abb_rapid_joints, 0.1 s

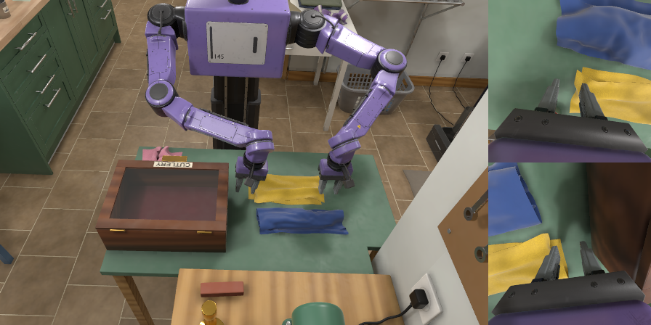R joints 66 1 98 69 -79 -118 -75, 494 43 45, 1 -15 -99, 2 -99 15, 40. L joints 71 65 91 101 -76 -89 -116, 486 322 41, 1 0 -100, 1 -100 0, 40. Torso joints 835. Base. Camera 1200 9 931, -68 2 -73, -1 100 4
T_ROB_R: MoveAbsJ [66.0,0.8,97.6,68.6,-79.1,-117.5,-74.8], vmax, fine, tool0;
T_ROB_R: g_MoveTo 39.9;
T_ROB_L: MoveAbsJ [70.7,64.8,90.5,101.0,-75.8,-88.7,-115.6], vmax, fine, tool0;
T_ROB_L: g_MoveTo 39.6;
Set_torso [835.5];
Set_base [0.0,0.0,0.0];

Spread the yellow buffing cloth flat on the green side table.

T_ROB_R: MoveAbsJ [66.7,1.0,98.6,69.8,-77.3,-119.9,-73.0], vmax, fine, tool0;
T_ROB_L: MoveAbsJ [71.7,65.5,90.9,102.1,-74.5,-90.4,-114.8], vmax, fine, tool0;
